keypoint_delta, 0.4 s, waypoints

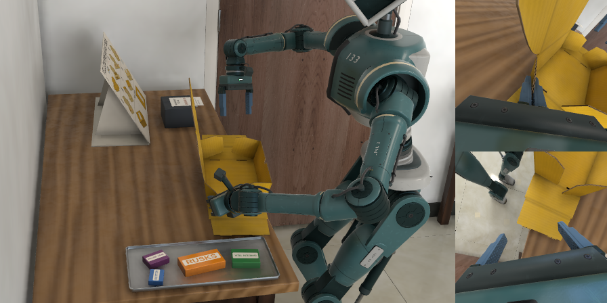R 67 861 1977, 6 93 -35, -74 -19 -64, 105. L 3 933 1533, -45 44 77, 81 -16 56, 2. Base. Camera 976, 2 46 89, 100 -4 0

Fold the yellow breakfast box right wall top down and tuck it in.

R539539561536468422472501515 L502506491493478506501478512 B500500500
